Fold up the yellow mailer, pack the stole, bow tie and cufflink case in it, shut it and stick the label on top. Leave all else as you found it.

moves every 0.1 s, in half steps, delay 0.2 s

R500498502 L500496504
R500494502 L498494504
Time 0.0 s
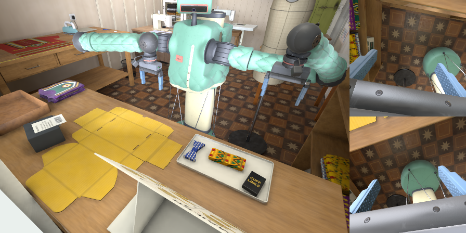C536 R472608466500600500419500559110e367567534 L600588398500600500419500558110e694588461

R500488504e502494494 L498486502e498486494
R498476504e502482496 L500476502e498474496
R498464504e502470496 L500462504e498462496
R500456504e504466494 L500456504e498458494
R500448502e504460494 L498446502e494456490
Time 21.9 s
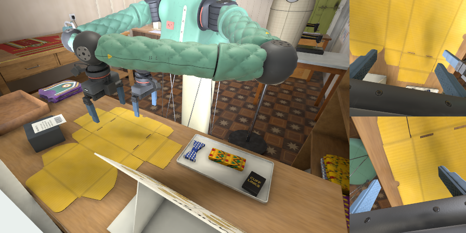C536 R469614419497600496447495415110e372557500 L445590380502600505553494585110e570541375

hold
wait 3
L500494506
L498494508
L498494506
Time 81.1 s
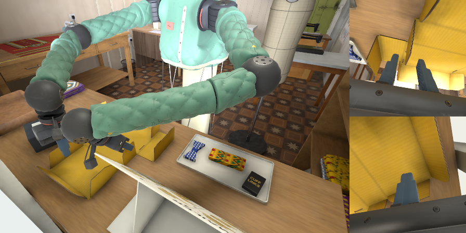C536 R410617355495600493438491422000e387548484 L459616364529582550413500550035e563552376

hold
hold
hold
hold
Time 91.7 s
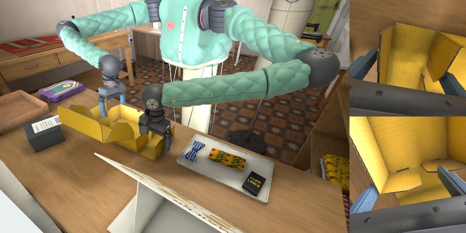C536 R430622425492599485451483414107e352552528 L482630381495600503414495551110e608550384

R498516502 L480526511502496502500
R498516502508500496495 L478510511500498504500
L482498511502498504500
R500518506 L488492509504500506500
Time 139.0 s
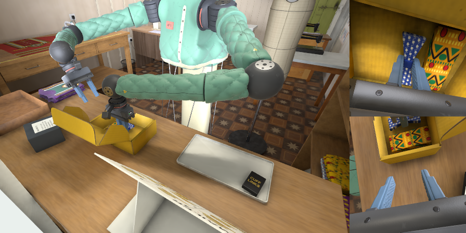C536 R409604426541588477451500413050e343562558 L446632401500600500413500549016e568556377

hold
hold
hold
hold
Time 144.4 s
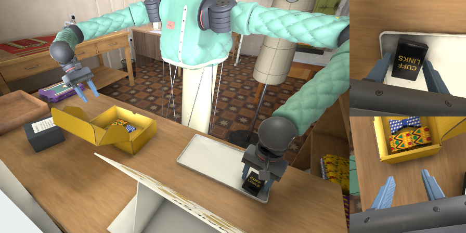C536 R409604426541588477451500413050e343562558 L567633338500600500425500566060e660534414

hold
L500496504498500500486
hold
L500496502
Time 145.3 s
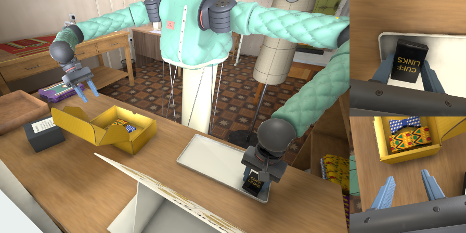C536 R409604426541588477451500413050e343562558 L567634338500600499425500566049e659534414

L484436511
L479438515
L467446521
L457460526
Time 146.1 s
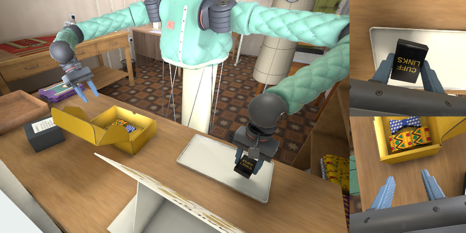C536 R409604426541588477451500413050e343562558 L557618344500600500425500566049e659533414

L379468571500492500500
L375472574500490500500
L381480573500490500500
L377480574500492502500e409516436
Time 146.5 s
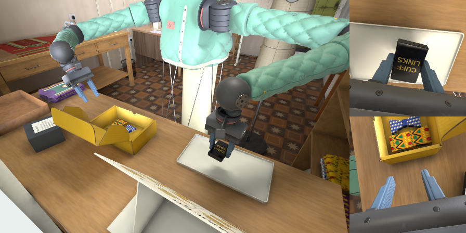C536 R409604426541588477451500413050e343562558 L536612356500600499421500562049e651535406

L375482576502492502500e399514434
L379484571502492500500e395514437
L379488573500492500500e387516439
L381490569500494500500
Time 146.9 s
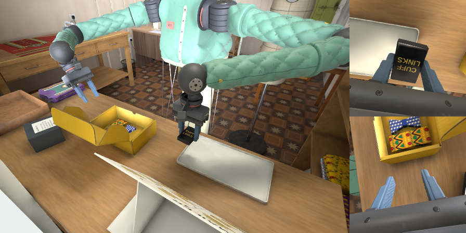C536 R409604426541588477451500413050e343562558 L511608371500600499417500556049e634538395

L387494561500494502500
L386498557
L384506547500496500500e370520460
L384512539500496500500e366520466
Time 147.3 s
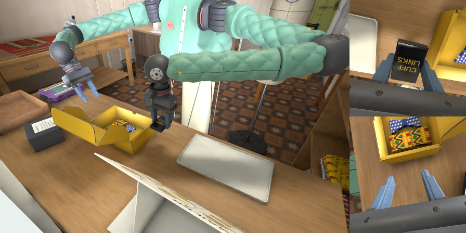C536 R409604426541588477451500413050e343562558 L486607385500600500415500552049e612541384

L405520528e391520477
L437530519500498502500
L470554509
L490576508
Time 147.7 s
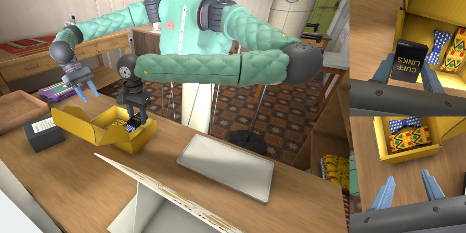C536 R409604426541588477451500413050e343562558 L463610393500600500413500550049e588545378

L498580504
L498570504
L498552504e482522501
L500536502
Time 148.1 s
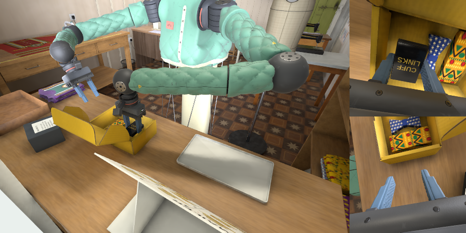C536 R409604426541588477451500413050e343562558 L459625394499600500413500549049e583552378

L500518500
L502508502500500500511
hold
hold
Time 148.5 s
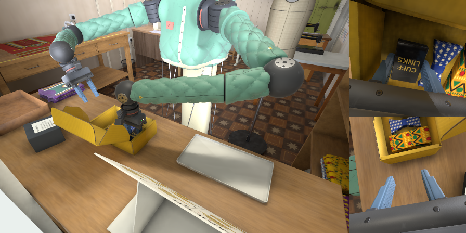C536 R409604426541588477451500413050e343562558 L458634394499600500413499549049e582555378

hold
hold
L500498504
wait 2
L500496502
L500492502
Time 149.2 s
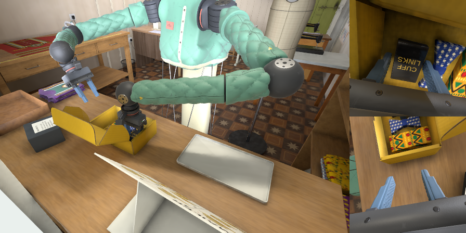C536 R409604426541588477451500413050e343562558 L459634394499600500413499549060e582555378

L500472502
L500446502
L500424502
L498412504
L486408509500508498500e476464491
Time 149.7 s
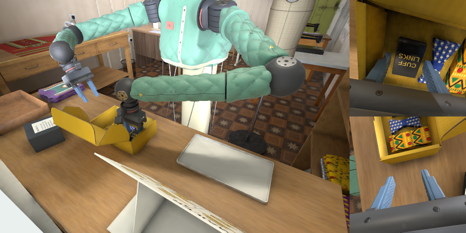C536 R409604426541588477451500413050e343562558 L459629394499600500413499549060e583553378

L471408513500518498500
L447412522502536498500
L431414525504554500504
L439418517506562500500
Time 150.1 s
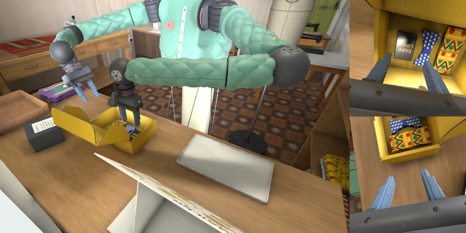C536 R409604426541588477451500413050e343562558 L456611395500600500416500554060e581545376

L460420502508562500511e448468494
Re502496492 L477420487510562500500
L483418477510564500508
L485424469512562501500
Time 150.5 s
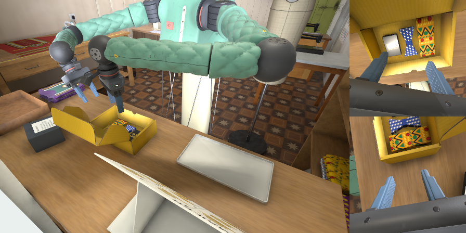C536 R408604426542588477451500413050e343562558 L444595398501600504445497583072e569539375

R502500502 L480434465512562501509
R508498496 L474442457512562501500
R516500493 L470454449512562499508
R524504491498500498500 L463476434520554499500
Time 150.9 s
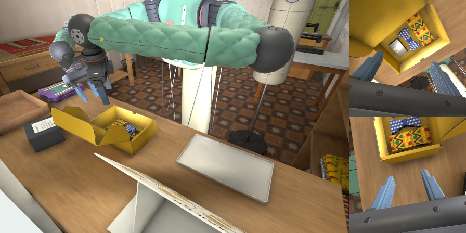C536 R409604426541588477451500413050e343561558 L440579392504599512487489599089e564533375

R530504489 L452490418528546499507
R531506487498500498500 L446496402530542497500e390500511
R527508487498500498500e509510478 L443498398526538497506e379472517
R522508491e511518477 L454496418520528499500e391462519
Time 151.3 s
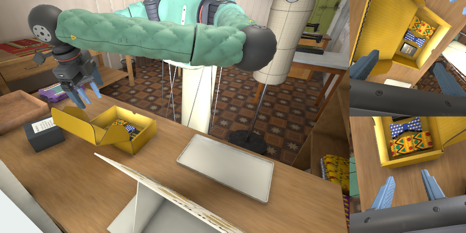C536 R413605424542588476451500413050e344562555 L432573377511596524526474593104e552533375

R518510495e511522479 L470500445512518499500e413472518
R516516497e511522481 L491516482504508500500e450494510
R514522497e511520483 L506538510
R510526498e509520488 L517564527
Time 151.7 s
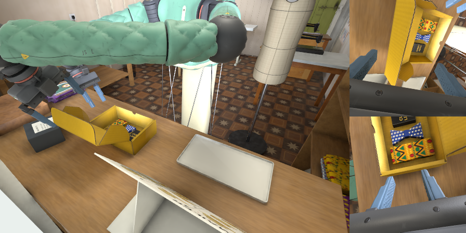C536 R418608421543587476451500413050e346565551 L422574360519591536544459580110e534526378

R506524498 L522576535
R502516500 L522574539
R502506500 L518560535
L511532524
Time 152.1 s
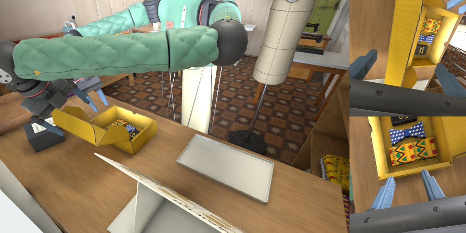C536 R420613420543587476451500413050e347567550 L424586364520591536545459579110e537531377

hold
hold
hold
R502508502500500498500 L500498504
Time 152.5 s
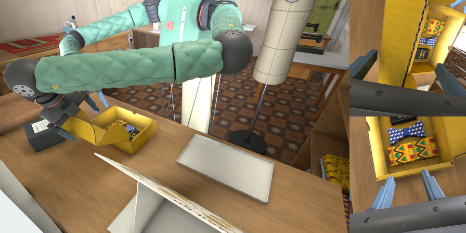C536 R420614420543587476451500413050e347568550 L427594368520591536545459579110e541535377

R502520500 L502500506498500500500
R504526500 L504500510496500500500
R504522500 L509496514496500502500
R504514502 L511488518496500502500e496496500
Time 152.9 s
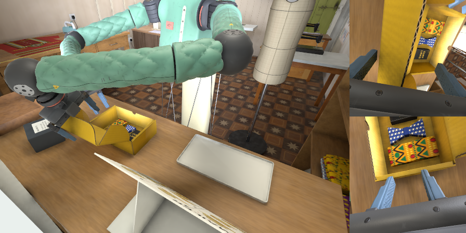C536 R420616420544587476451500413050e347569550 L427594369520591536545459579110e541535377

L511480520496500502500
L511472524494500502500
R502514502 L517468531494500502500
L524460545494500502500
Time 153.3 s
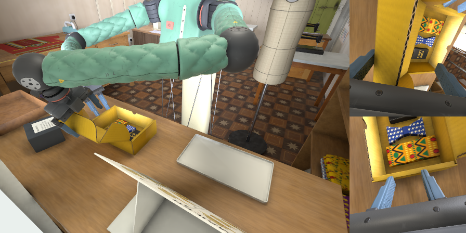C536 R420618419544586475451500413050e348570550 L429592372518593533546462581110e544533376

L531458557494500504500
L535462565494500504500e532486497
Re505506488 L537472566494500504500e530486499
L537484566e528492499
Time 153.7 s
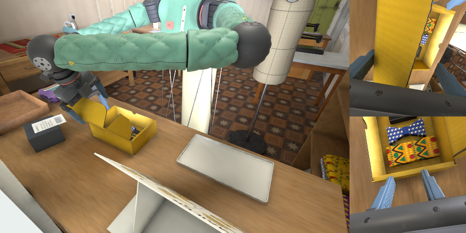C536 R420618419544586475451500413050e348571550 L434585380516595528546468582110e552530375

L535494565
L533496561
L531504559502500498500
L531506559506500496500
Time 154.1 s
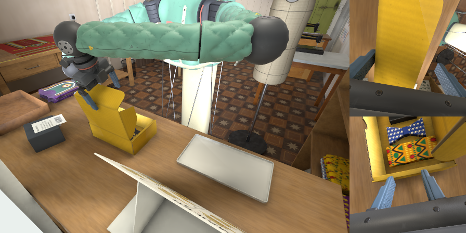C536 R420618419545586475451500413050e348570550 L441582394514596525547471583110e560528375

L531510557510500496500
L526514547512500495500
L522518539510500494491e494516500
L511522522e490514500
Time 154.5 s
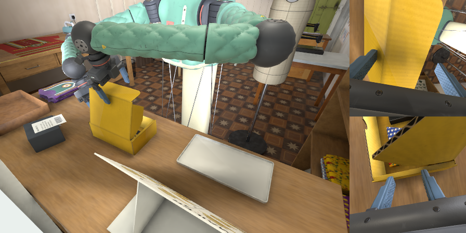C536 R420618419545586475451500413050e348570550 L448584405516595528547468582110e565530375

L500524504502500498473e488514499
Re506516490 L498528498498500502500e490516500
L500530500492500504495e494516500
L500526502480500511500e506504500
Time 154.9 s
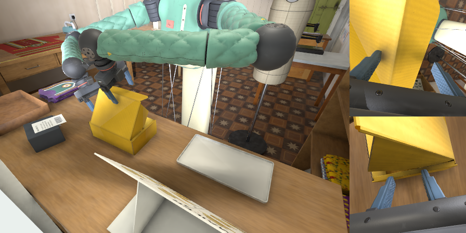C536 R420618419544586475451500413050e348570550 L450588410518593532546463581085e565532375

L502534506471500517500
L502532504463500520500
L500530500463500522495
L498532500463500522500
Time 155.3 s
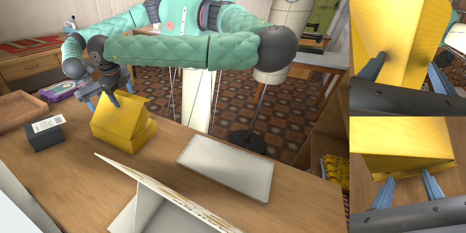C536 R420618419545586475451500413050e348571550 L450596410511597520548477585080e568533375

L498532498465500520494
L496528498469500515500
L498528496475500513495
L498526500479500513500e500510500
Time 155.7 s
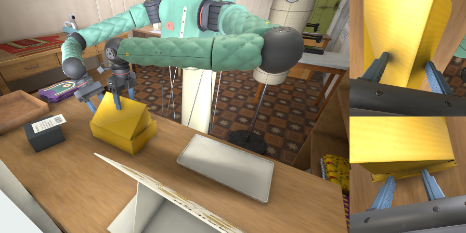C536 R420618419544586475451500413050e348571550 L450602409496600494549507587069e572534375

L502526502480500511500
L504522508486500509500
L504520508494500504497
L504512508506500496500
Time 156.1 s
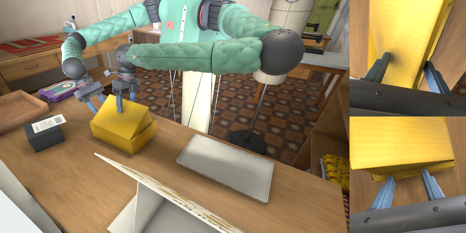C536 R420618419544586475451500413050e348571550 L450608409487597478548526584065e572536375

L502508508516500489500
hold
hold
hold
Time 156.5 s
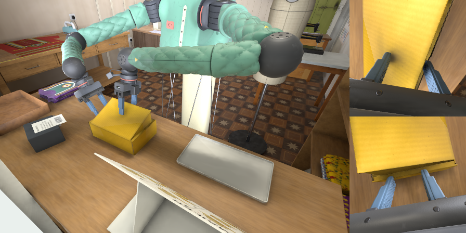C536 R420618419544586475451500413050e348571550 L451611410488597479548524584062e572538375

L500498502
L502500504508500498508
L504502510514500493500
L509506516518500489512
L509508516520500489500
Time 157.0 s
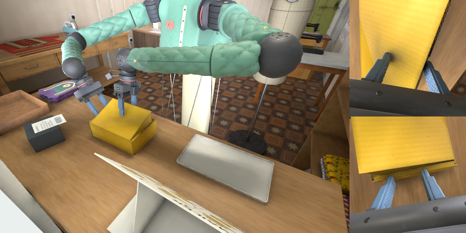C536 R420618419544586475451500413050e348571550 L451611411490598482548520585063e572538375

L507510514520500489500
L504512510516500491500
L504516508512500493500
L502520506
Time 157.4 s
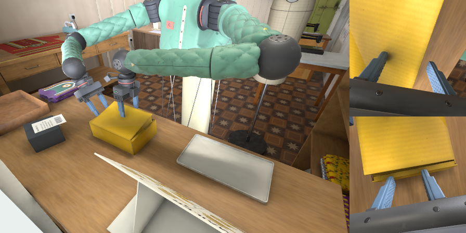C536 R420618419545586475451500413050e348571550 L452613413497600495549506587075e572539375

L502520506
L502516504e488508501
L502510504e488502501
hold
